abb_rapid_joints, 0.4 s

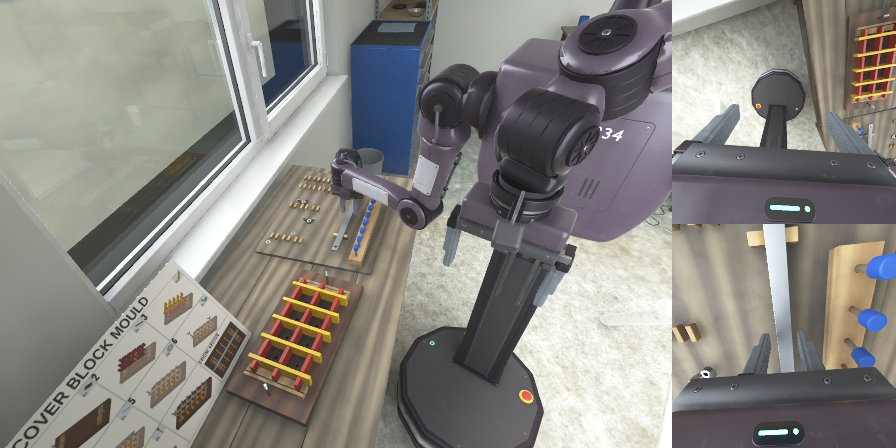R joints -1 3 100 87 56 -91 4, -53 -575 50, 0 0 -100, -34 94 0, 34. L joints 159 4 -126 110 -34 55 -158, 375 -24 480, 0 0 -100, 0 -100 0, 110. Torso joints 855. Base. Camera 735 6 854, -58 -47 -66, -60 80 -5
T_ROB_R: MoveAbsJ [-0.9,3.3,99.7,86.9,56.4,-90.7,4.1], vmax, fine, tool0;
T_ROB_R: g_MoveTo 33.8;
T_ROB_L: MoveAbsJ [158.9,3.6,-126.1,110.1,-34.4,54.9,-157.7], vmax, fine, tool0;
T_ROB_L: g_MoveTo 110.0;
Set_torso [854.6];
Set_base [0.0,0.0,0.0];

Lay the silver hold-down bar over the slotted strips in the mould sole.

T_ROB_R: MoveAbsJ [1.2,3.8,101.8,85.4,55.3,-87.8,3.3], vmax, fine, tool0;
Set_base [0.1,0.1,0.0];
